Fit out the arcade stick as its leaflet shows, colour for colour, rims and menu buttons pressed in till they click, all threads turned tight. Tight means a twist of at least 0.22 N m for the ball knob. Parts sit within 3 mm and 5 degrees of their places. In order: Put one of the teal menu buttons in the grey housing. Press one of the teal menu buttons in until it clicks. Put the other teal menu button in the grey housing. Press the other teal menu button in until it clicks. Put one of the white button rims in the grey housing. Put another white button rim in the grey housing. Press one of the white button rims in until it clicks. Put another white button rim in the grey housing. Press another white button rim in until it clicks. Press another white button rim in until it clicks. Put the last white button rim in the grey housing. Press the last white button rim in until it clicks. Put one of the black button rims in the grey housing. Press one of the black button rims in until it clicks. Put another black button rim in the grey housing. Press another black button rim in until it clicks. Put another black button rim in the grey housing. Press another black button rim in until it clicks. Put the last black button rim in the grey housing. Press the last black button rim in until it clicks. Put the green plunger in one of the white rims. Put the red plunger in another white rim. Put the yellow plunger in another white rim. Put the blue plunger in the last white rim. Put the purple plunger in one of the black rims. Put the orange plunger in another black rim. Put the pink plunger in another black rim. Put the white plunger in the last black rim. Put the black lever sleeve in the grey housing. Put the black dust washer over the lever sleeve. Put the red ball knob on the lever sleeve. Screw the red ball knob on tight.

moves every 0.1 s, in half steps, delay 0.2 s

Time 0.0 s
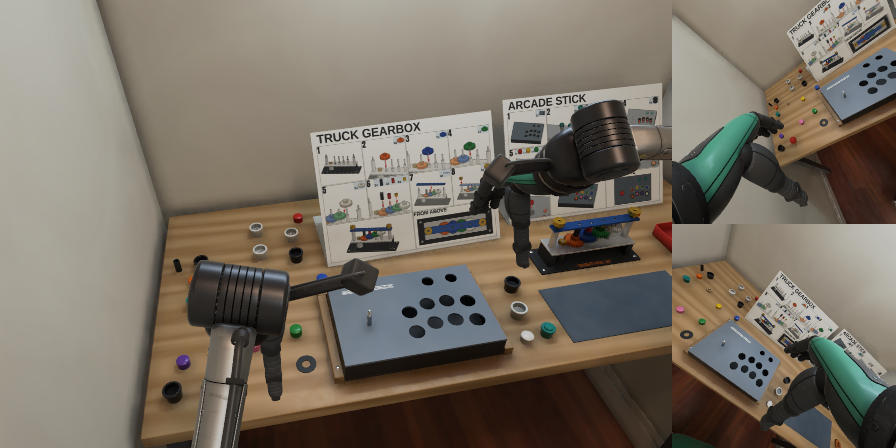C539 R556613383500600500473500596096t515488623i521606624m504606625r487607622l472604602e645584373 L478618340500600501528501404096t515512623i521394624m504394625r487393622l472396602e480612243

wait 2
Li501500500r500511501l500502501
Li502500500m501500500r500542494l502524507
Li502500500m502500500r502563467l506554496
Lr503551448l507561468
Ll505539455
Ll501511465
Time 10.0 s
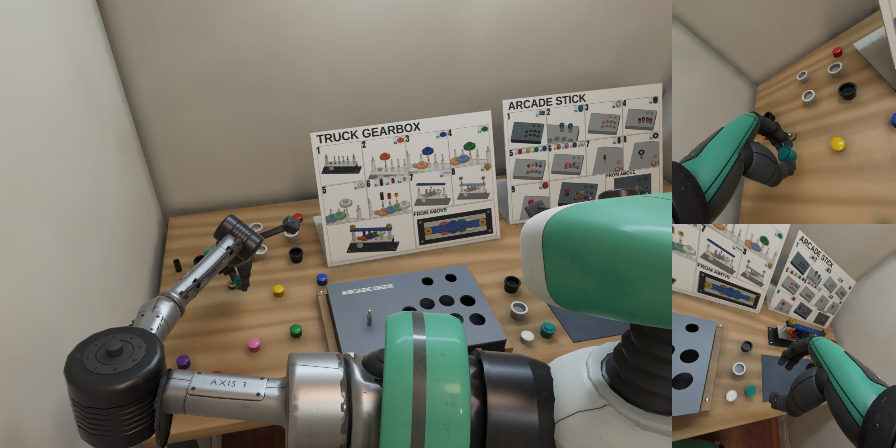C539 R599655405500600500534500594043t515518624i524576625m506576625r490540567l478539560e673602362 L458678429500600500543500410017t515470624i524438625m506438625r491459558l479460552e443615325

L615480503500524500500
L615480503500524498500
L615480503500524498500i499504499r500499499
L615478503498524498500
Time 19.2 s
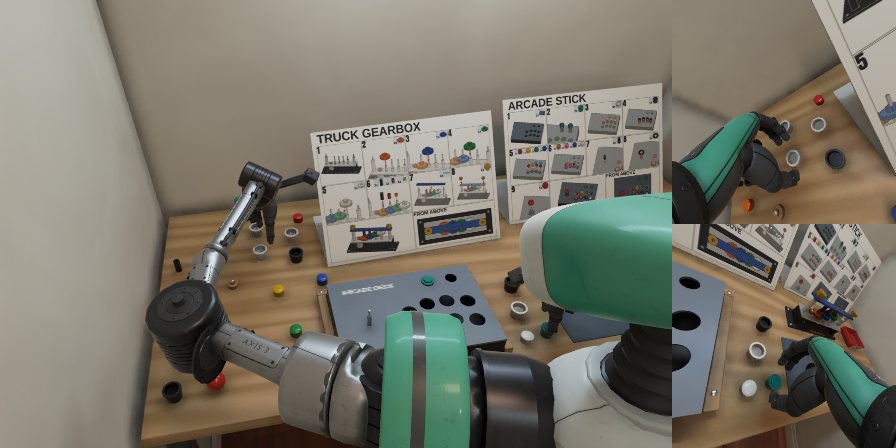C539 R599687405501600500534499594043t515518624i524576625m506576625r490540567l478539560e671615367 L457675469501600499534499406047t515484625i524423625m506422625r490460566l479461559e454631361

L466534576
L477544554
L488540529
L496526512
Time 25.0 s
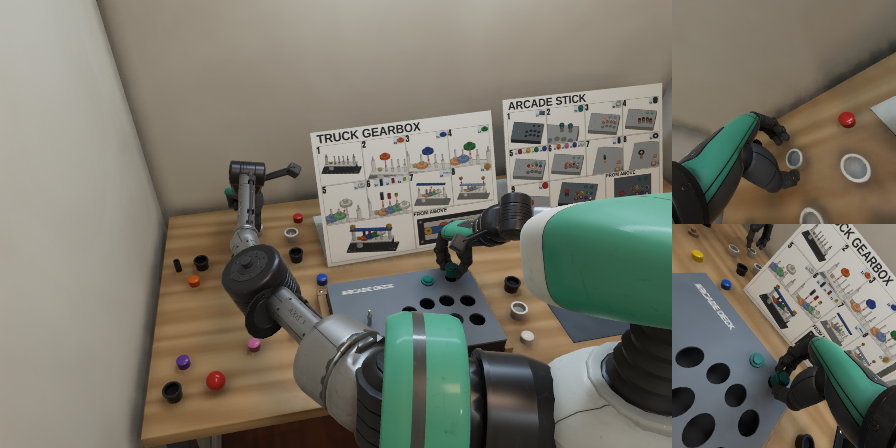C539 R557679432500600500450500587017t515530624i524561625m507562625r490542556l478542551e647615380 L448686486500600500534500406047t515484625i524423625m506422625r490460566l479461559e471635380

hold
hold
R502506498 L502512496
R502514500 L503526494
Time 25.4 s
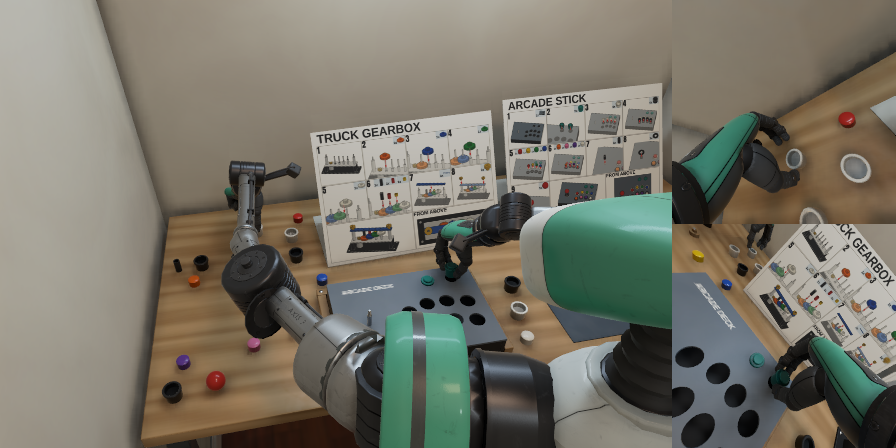C539 R557679433500600500450500587016t516530624i524561625m506561625r490543556l478542551e647615380 L448686486500600500534500406047t515484625i524423625m506422625r490460566l479461559e471635380

R502514502 L501534494
R501508504 L501534496
R502506502 L500526498
R502506500 L500516500
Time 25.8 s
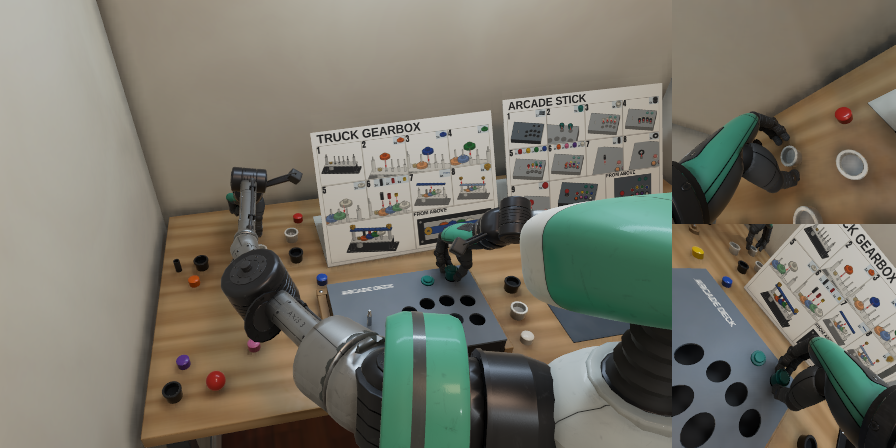C539 R557681433500600500450500587016t516530624i524561625m506561625r490543556l478542551e647616380 L449691485500600500534500406047t515484625i524423625m506422625r490460566l479461559e471638379

R500506500 L500508500
R500506500 L502504500
hold
Li500499500
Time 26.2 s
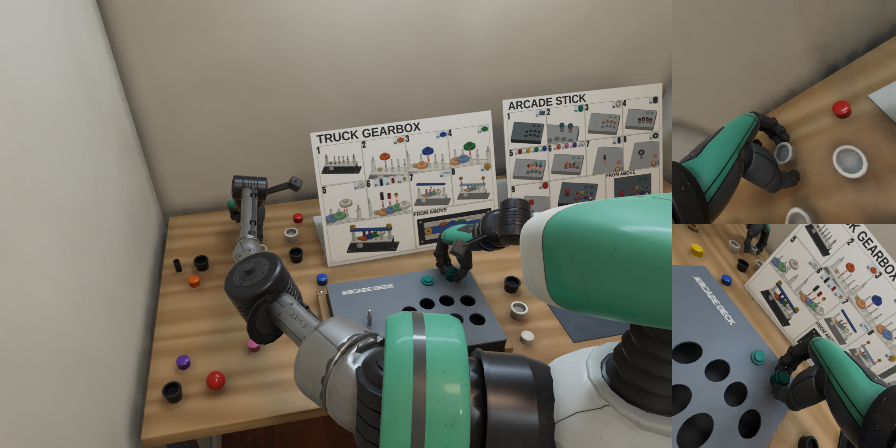C539 R557683433500600500450500587016t516530624i524561625m506561625r490543556l478542551e647617380 L449694485500600500534500406047t515484625i523423625m506422625r490460566l479461559e472638379

hold
Lt501500499
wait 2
R500502500t500506499i499497500m500497499
R500504500t500499500i500499500m500499500
Ri500501500m500501500 Lt500500501i501499501
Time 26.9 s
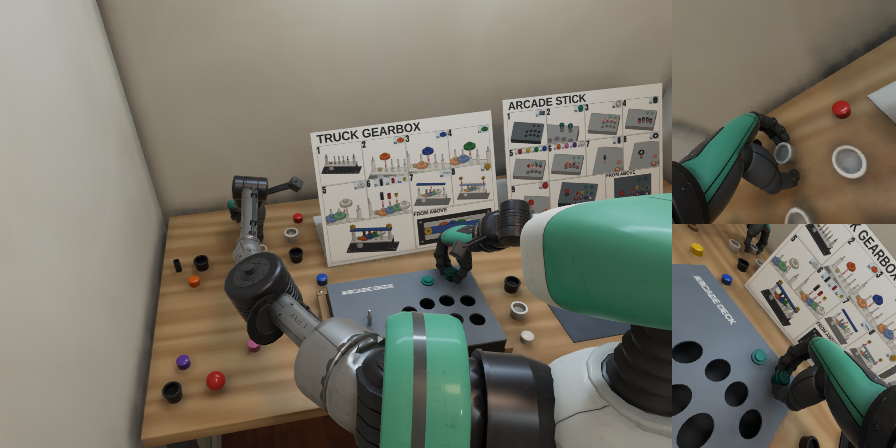C539 R557683433500600500450500587017t515529624i524561625m506561625r490543556l478542551e647617380 L449694485500600500534500406047t515484624i523423625m506422625r490460566l479461559e471638379

Rt500499500i500502500m500502500 L500504500
Rt500499500i500503500m500503500
R500502500500500500500t500497500i500504500m500503500
R500496500504500502500t500491500i500511500m500509500r500500503l501498502 Li501498500
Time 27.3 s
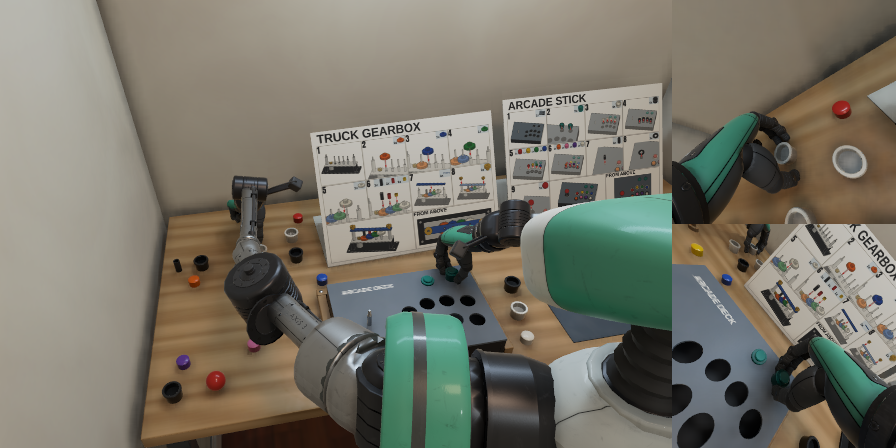C539 R557683433500600500450500587020t515528624i524563625m506564625r490543556l478542551e647617380 L449694485500600501534500406047t515484625i524423626m506422625r490460566l479461559e471638379

R500488500507500505500t500490500i500512500r500499504l500499503
R500482500509500505500t500494500i500507500r500498507l501498506
R500482500507500505500t500499500i500501500l500499504 Li500498500
R500488500506500503500t500502500i500498500r500501503 Lt499500499
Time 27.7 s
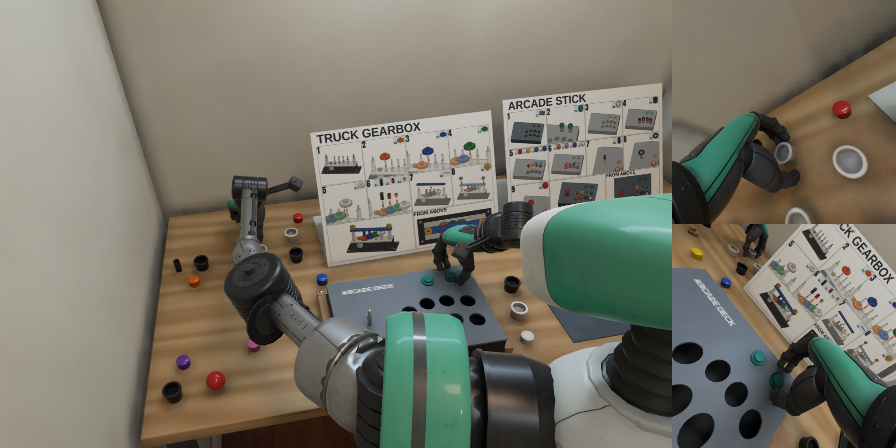C539 R557681433498600504450495587039t515519624i524574625m506572625r490541560l478541554e649616379 L449694485500600500534500406047t515484625i524423626m506422625r490460566l479461559e471638379

Rr500500502l500500502
Rr500500502 Li500498500
Rr500499502
R500500500l501500501
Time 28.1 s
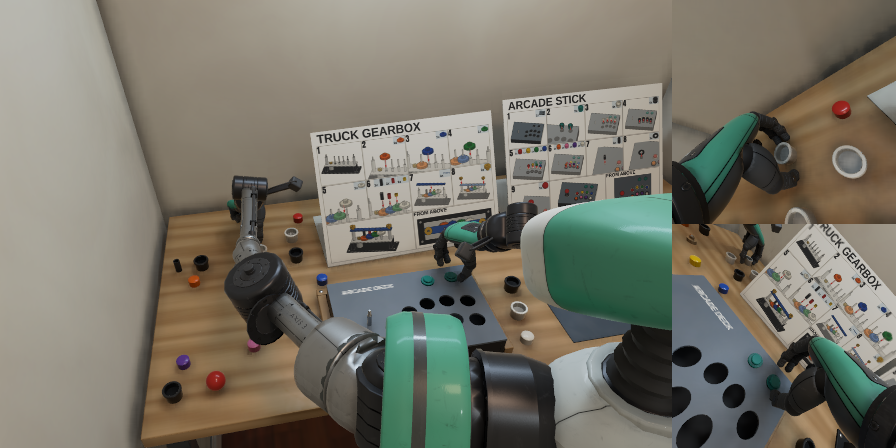C539 R557679433496600507450492586036t515521624i524572625m506572625r490540565l478540558e650616379 L449694485500600500534500406047t515484624i524423625m506422625r490460566l479461559e471638379

hold
R495500509r500500501
R487500525l500499501
R482504530
R485508524
R490514513
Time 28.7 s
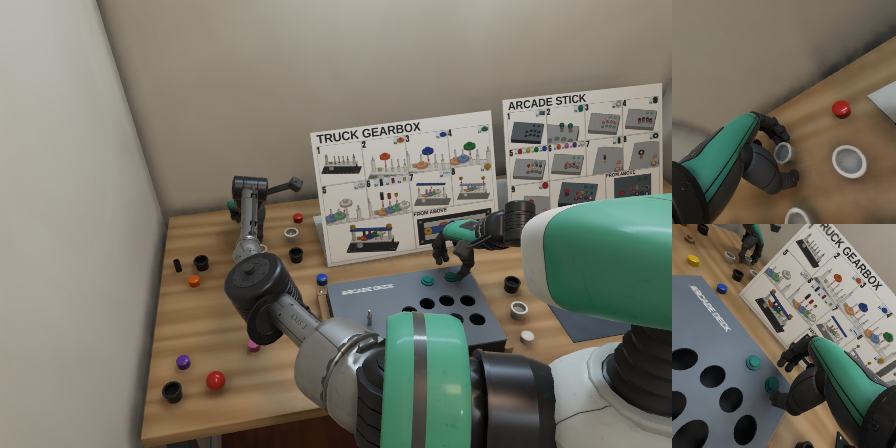C539 R555679437496600507450492586036t515521624i524572625m506572625r490540566l479539559e647617380 L449694485500600500534500406047t515484624i524422625m506422625r490460566l479461559e471638379

R497520506 Lm501500500
R500522502500500500500
R502522502
Rt500502501
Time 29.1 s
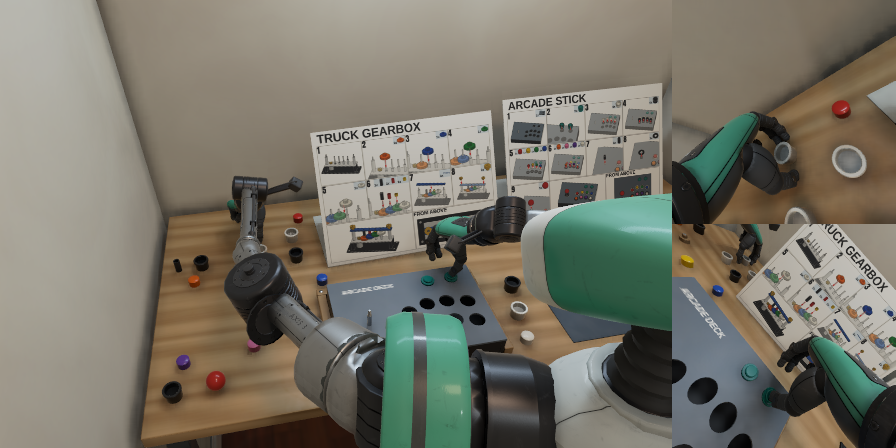C539 R554680438496600507450492586038t515519624i524572625m506572625r490540566l479539560e645617381 L449694485500600500534500406048t515484624i524421625m507422625r490460566l479461559e472638379

Lm499500500
Rt501503501
hold
Li500501500
R502514502t501497500i500505500m500505500 L500500502t500495501i500505500m500505500
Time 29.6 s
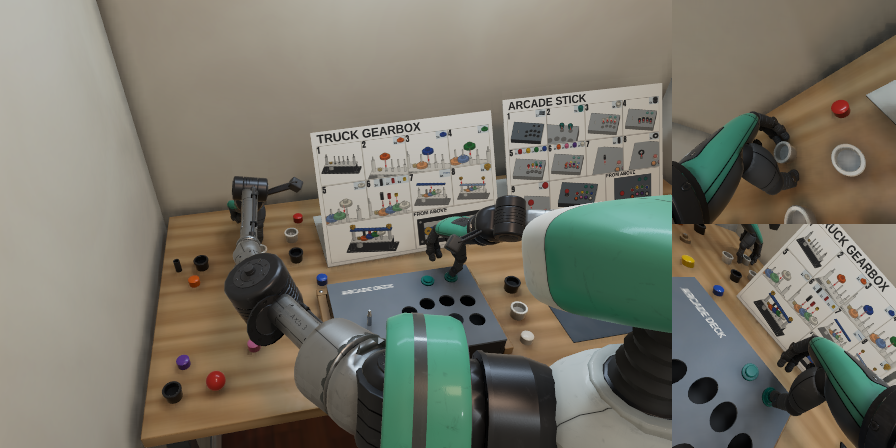C539 R554680438496600506450493586037t515520624i524572625m506572625r490540566l479539560e645617381 L449694485500600500534500406048t515484624i524421625m506422625r490460566l479461559e471638379

R502498502t501496500 L500490502t500489501i500511500m500511500
R514484500500500500500t501495500 L499486504t500489500i500512500m500512500
R537472495500500500500t500495501i500502500 L500488502t500489500i500512500m500511500
R566472488498500500500t500498500 Lt501497499i500502499m500501499r500499499
R589482485 Lt501494498i499502499m500502498r500499498l500500499
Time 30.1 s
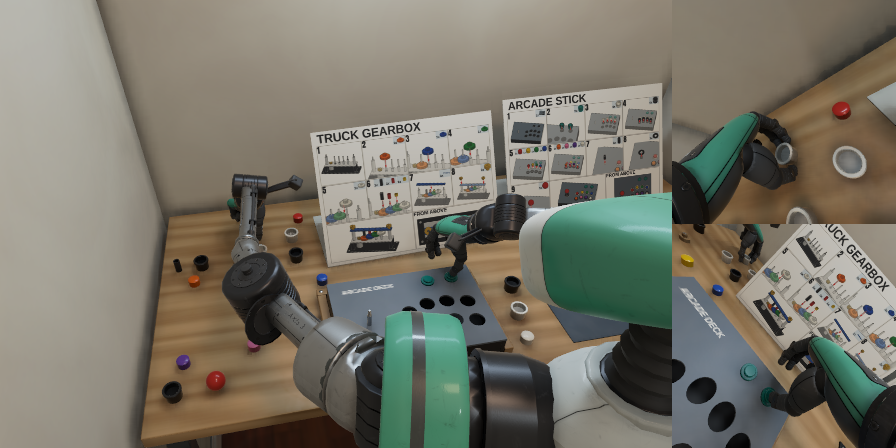C539 R557678438497600505450494586047t516516625i524577625m506577625r490540566l479539560e648616379 L449692486500600500534500406025t515474624i524433626m506434626r490460566l479461559e471638379

R601492485496500498500 Lt501490497i499502499m500503498r500500497l501500497
R603498485 Li499504499r500500497
R601498485494498497500 L500500500i499505499m500505499r500500497
R601498485494498497500e565490450 L500496500t500492498m500506498r500500497l500500498
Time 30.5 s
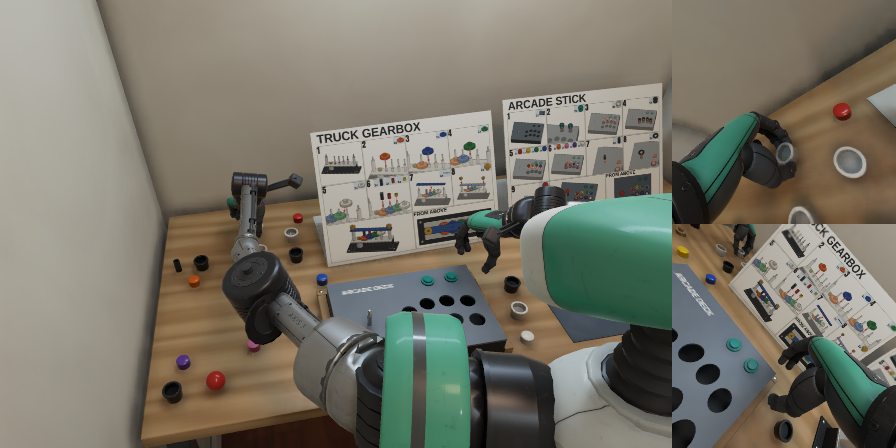C539 R577675435498600504450496587047t515515624i524578625m506577625r490540566l479539560e664614372 L449692485500600500534500406023t515471624i524433625m506434625r490460563l479460557e471638379

R588498487494500497500e554494455 L500484500t500491498i499506499r500500497l500500498
R568498491496500498500e539498465 L500466500r500500497l500500498e490482497
R541502493 L498456500t501490498r500500497l500499498
R518498498498500498500 L498450500l500499498
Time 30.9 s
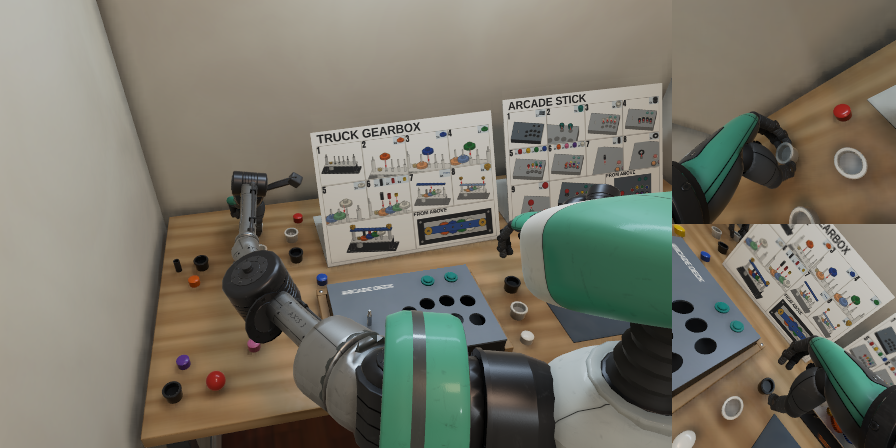C539 R595675432499600500450499586047t515515624i524578625m506577625r490540566l479539560e676613362 L449689485500600500534500406022t515472624i523434625m506434625r491460560l479460554e470636379

L500466498500500500500r499499498l500499498
L500482500
L500494500
Lr500499499l500499499
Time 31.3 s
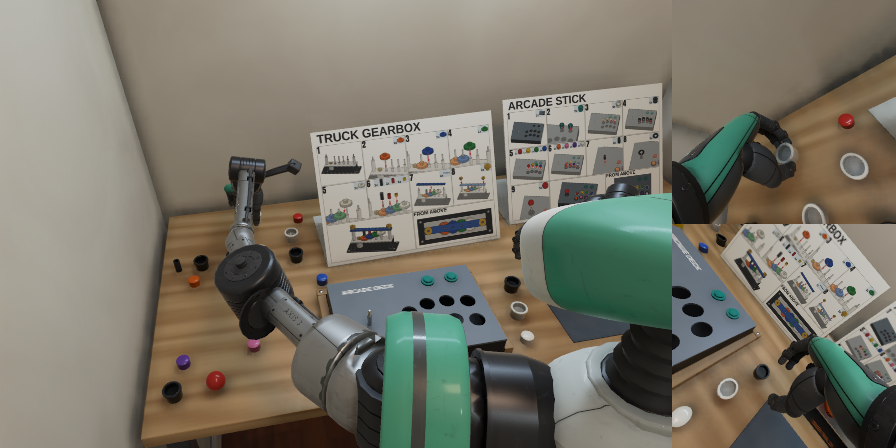C539 R597675432500600500449500586047t515515624i524578625m506577625r490540566l479539560e677613361 L449682485500600500534500406022t515472624i523434625m506434625r490459558l478459552e468633378

hold
B496502499
Lr500498499 B486507499
B474512499
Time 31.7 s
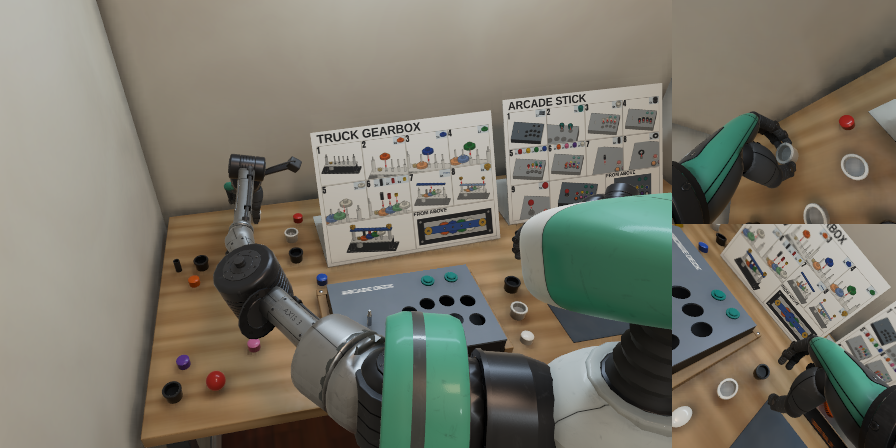C539 R597675432500600499450500586047t515515624i524578625m506577625r490540566l479539560e677613361 L449682485500600500534500406022t515472624i523434625m506434625r490458557l478458551e468633378

B465516498
B465516498
B472513499
B486507500
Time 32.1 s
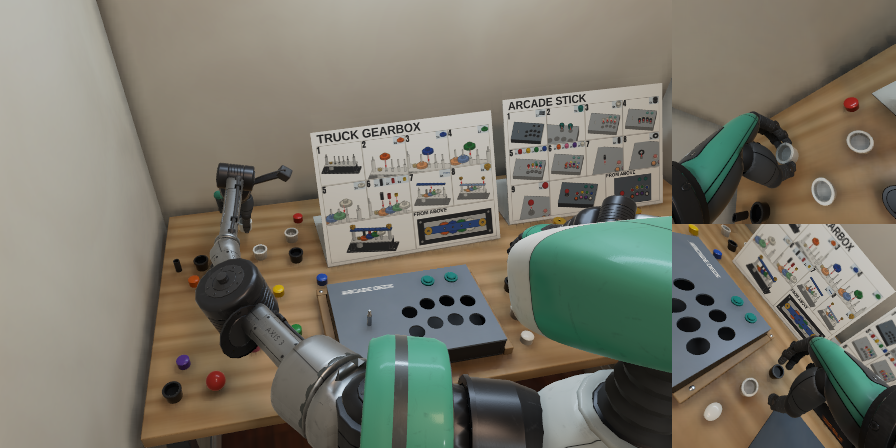C539 R589674417500600500450500587047t515515624i524578625m506577625r490540566l479539560e670613348 L441681471500600501534501406022t515472624i523434625m506434625r490457556l478458551e461633367

hold
hold
hold
hold
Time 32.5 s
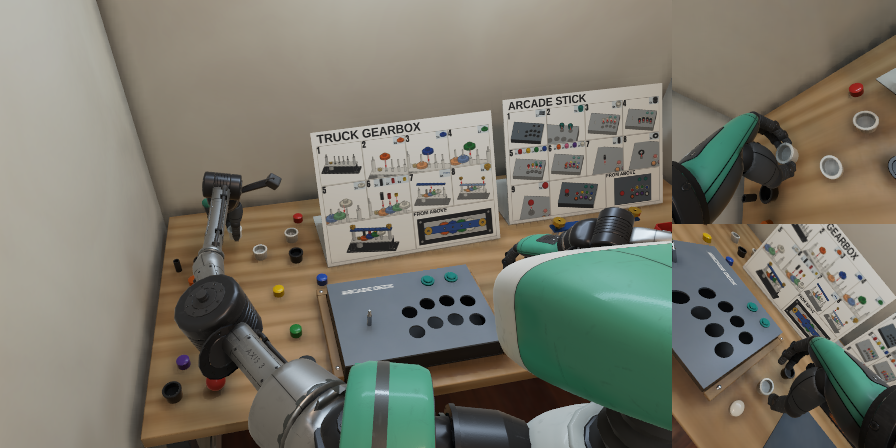C539 R589676417500600499450501587047t515515624i524578625m506577625r490540566l479539560e668613345 L441682471500600500533500406022t515472624i523434625m506434625r490457556l478458551e459633363

hold
Lt500490498i500505499m500505499
hold
hold
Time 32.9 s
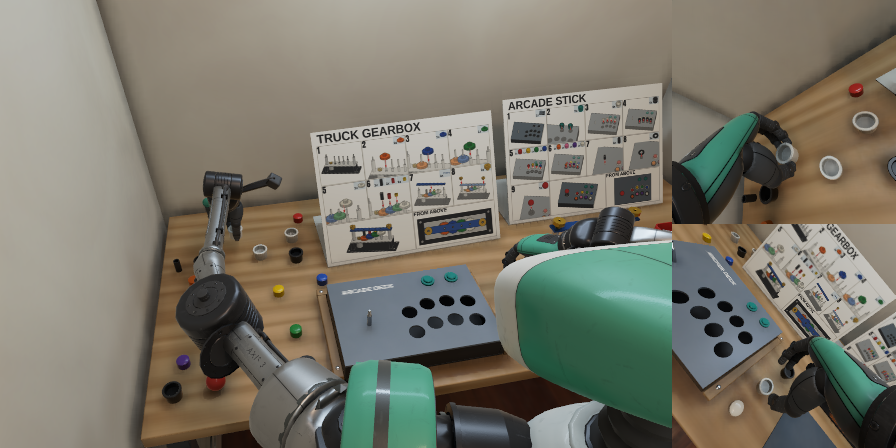C539 R588675416500600500450500587047t515515624i524578625m506577625r490540566l479539560e668613345 L440681470500600500534500406022t514472624i524434625m506434625r490457556l478458551e459633363

hold
hold
R502518500 L509482491500502500500
R504538502 L526466483500506500500
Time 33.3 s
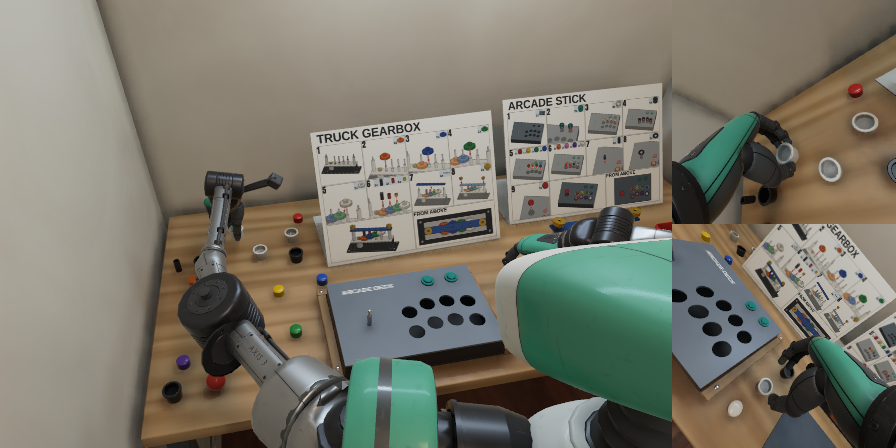C539 R588675416500600500450500587047t515515624i524578625m506577625r490540566l479539560e668613345 L440682471500600500534500406022t514472624i524434625m506434625r490457556l478458551e459633363

R505550505 L552464468500510500500
R503546504502500500500 L575472451500512500500
R504536502 L588482439498514498500
R502522500 L591488437498514498500
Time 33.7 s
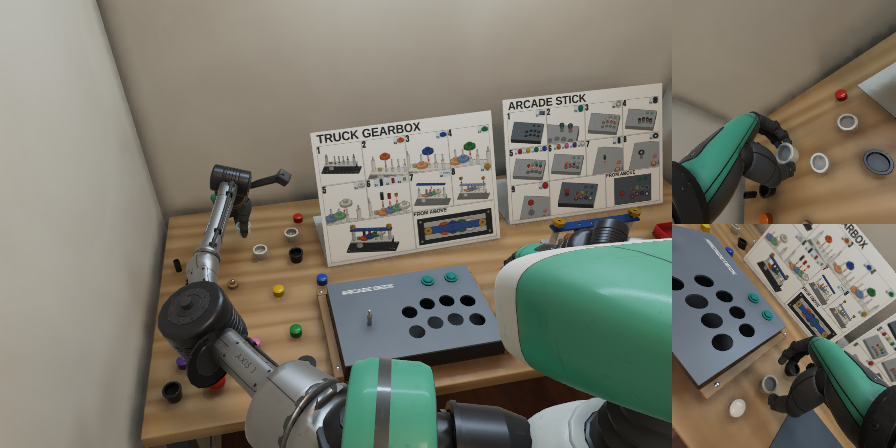C539 R589684417500600500450500587047t515515624i524578625m506577625r490540566l479539560e667617346 L450675465499600501528501404022t514471624i524434625m506434625r490457556l478458551e451632356

R502510500 L593494437498514498500
L595496438498514498500
L595496438498516498500
L593496437498516498500e486488480
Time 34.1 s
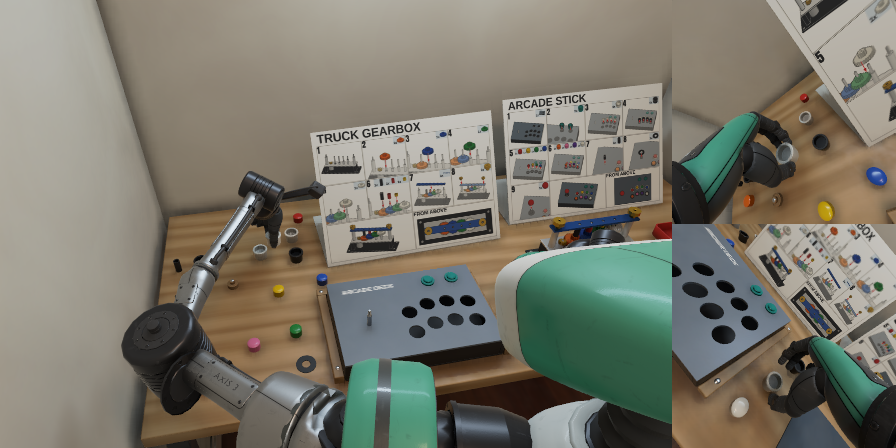C539 R590687417500600500450500587047t515515624i524578625m506577625r490540566l479539560e667619346 L471673450499600501517501401022t514471624i524434625m506434625r490457556l478458551e445632347

L593494437498516498500
L595494438498514500500t502490497
L595496438498514500500
L594496440498516498500
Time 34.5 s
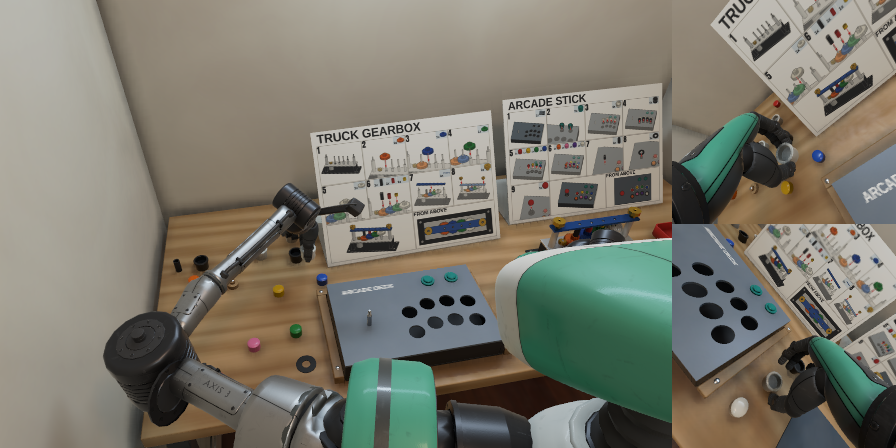C539 R590687417500600500450500587047t515515624i524578625m506577625r490540566l479539560e667618346 L491672437499600501507501400022t514471624i524434625m506434625r490457556l478458551e442630343

L592494439498516498500
L593494437498516498500
L594494440498514500500
L592496439498514500500e517506526
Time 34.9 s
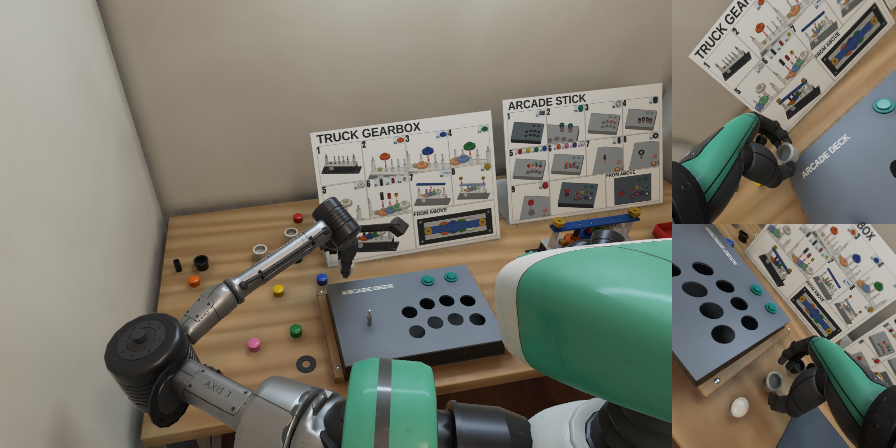C539 R590687417500600500450500587047t515515624i524578625m506577625r490540566l479539560e667618346 L510671425500600501495501400022t515471624i524434625m506434625r490457556l478458551e443631344

L592500439498514500500e520508531
L586506442498514500500e522514531
L568518454500512500500e523516527
L546528468500510500500
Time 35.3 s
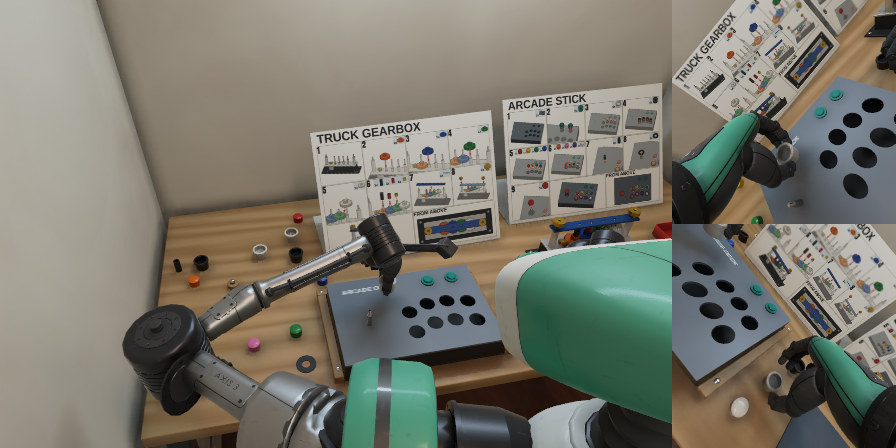C539 R590687417500600500450500587047t515515624i524578625m506577625r490540566l479539560e667619346 L526672414500600500487500401022t515471624i524434625m506434625r490457556l478458551e447633350

L524530483
L509524493498502498500
hold
hold
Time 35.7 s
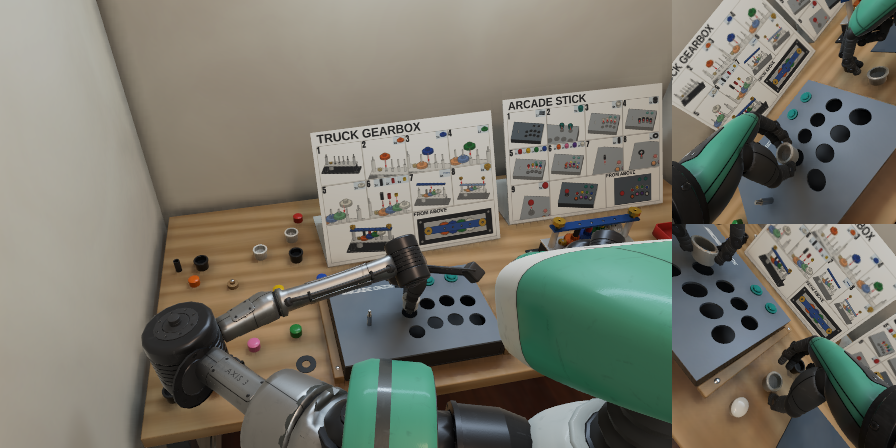C539 R590687417500600500450500587047t515515624i524578625m506577625r490540566l479539560e667619346 L533677410500600500483500402022t515471624i524434625m506434625r490457556l478458551e449636352

L500500500
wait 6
L498500500
hold
hold
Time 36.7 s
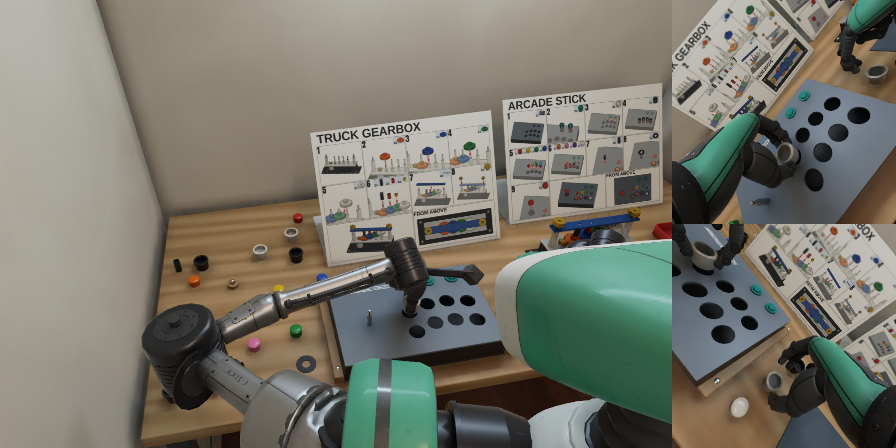C539 R590687417500600500450500587047t515515624i524578625m506577625r490540566l479539560e667619346 L533678410500600500483500402022t515471624i524434625m506434625r490457556l478458551e449636352

hold
R500512500 L500504498
R500526500 L500510498
R500534498 L500510500
R500532500 L500508502
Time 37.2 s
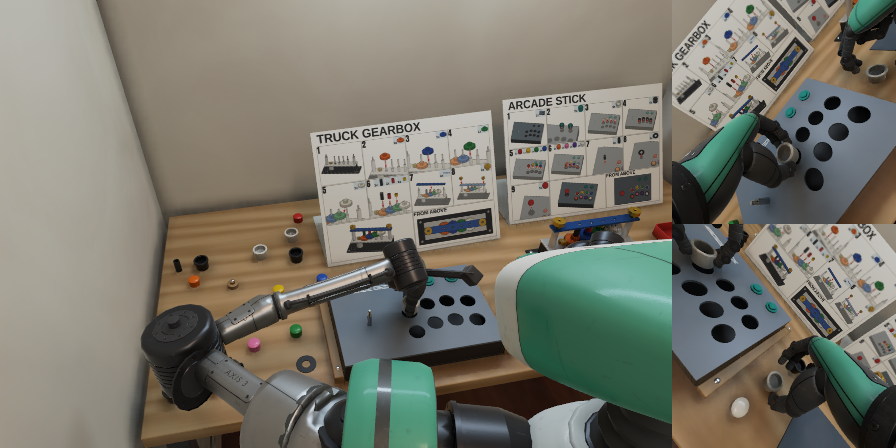C539 R590691417500600500450500587047t515515624i524578625m506577625r490540566l479539560e667620346 L532679410500600500483500402022t515471624i524434625m506434625r490457556l478458551e449637352

R500526500 L500506502
R500518500 L498506502
R500510500 L498504500
L500504498
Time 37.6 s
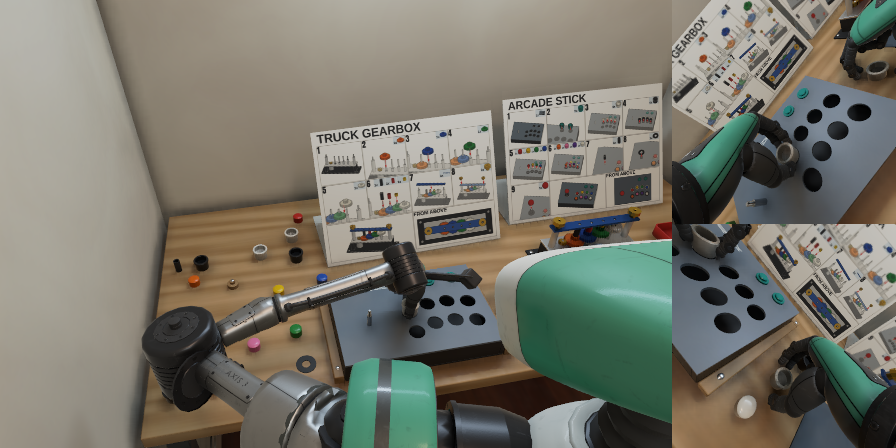C539 R590695417500600500450500587047t515515624i524578625m506577625r490540566l479539560e667622347 L532680410500600500482500402022t515471624i524434625m506434625r490457556l478458551e449637352

Rt500501500 L500504498
Rt500501500
L500502500
hold
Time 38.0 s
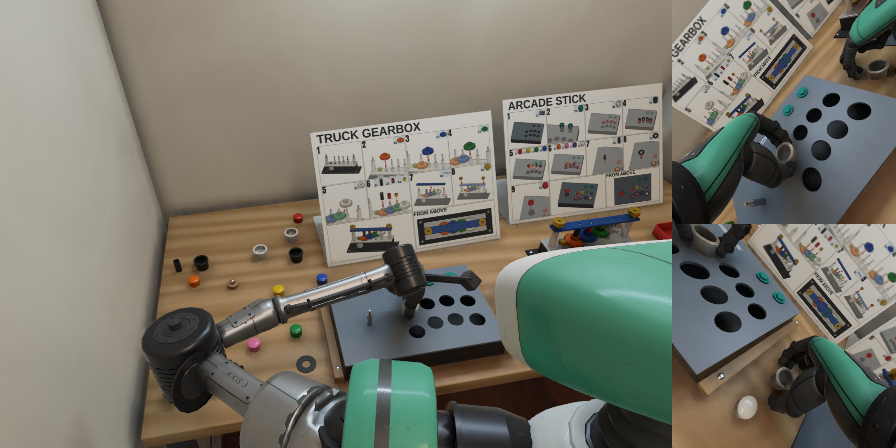C539 R589695417500600500450500587048t515515624i524578625m506577625r490540566l479539560e666622347 L532681410500600500483500402022t515471624i524434625m506434625r490457556l478458551e449637352

Rm500501500
Rt500502500
R502504498 Lt500493498i499504498m500505498
L500500500t500498500i500501500m500502500
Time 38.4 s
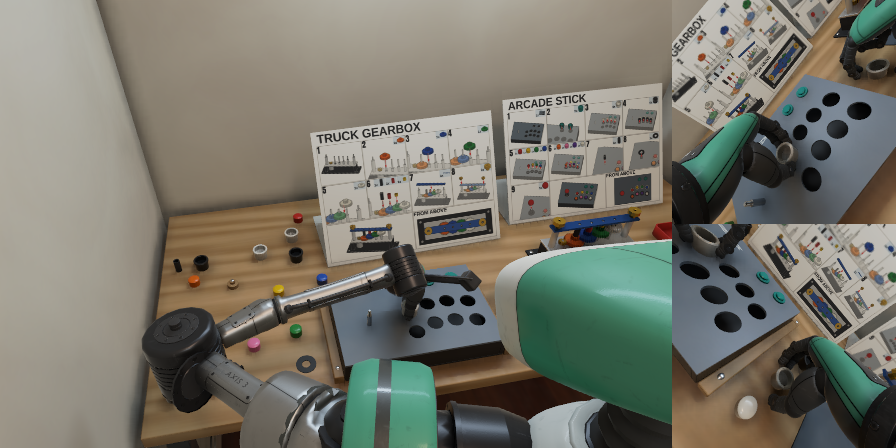C539 R589695417500600500450500587048t515515624i524578625m506578625r490540566l479539560e666622347 L532681410500600500483500402022t515471624i524434625m506434625r490457556l478458551e449637352

Rm501500500 L500502500t500501500i500499500m500499500
Lt500501500i500499500
Lt500502500i500498500m500498500
Lt500502500i500497500m500497500
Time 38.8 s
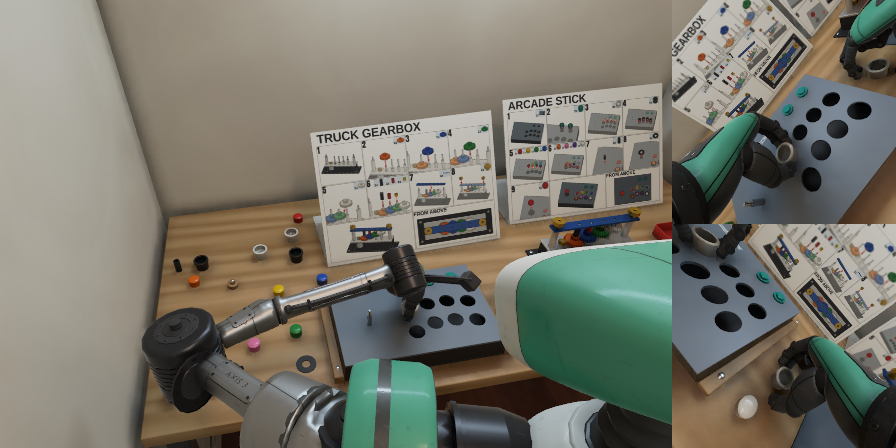C539 R590695417500600500450500587047t515516624i524578625m507578625r490540566l479539560e666622347 L532681410500600500483500402025t515473624i524432625m506433625r490457556l478458551e449637352

Rt499502500 Lt500504500i500495500m500495500r500501501l500501501
L500494502504500501500t500504500i500494500m500494500r500500503l500500503
Rm499500500 L500490502506500501500m500495500r500501505l501502505
L500486502506500499500t500502500i500499500m500499500r500503505l500501503
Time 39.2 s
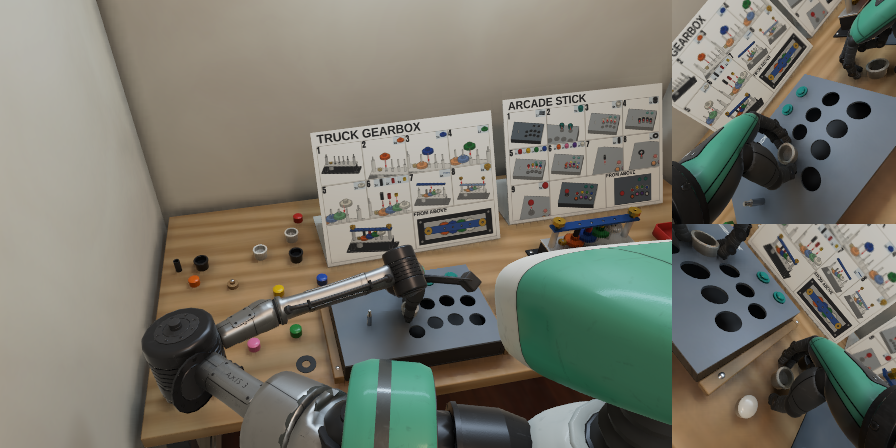C539 R590695417500600500450500587047t515516624i524578625m507578625r490540566l479539560e666622347 L532681410500600502483502402035t515477624i524427625m506427625r490457558l478459553e449637351

L500486502506500499500r500502505l501502505
Li500502500r500501504
Lm500501500
Lr500500502l500500502
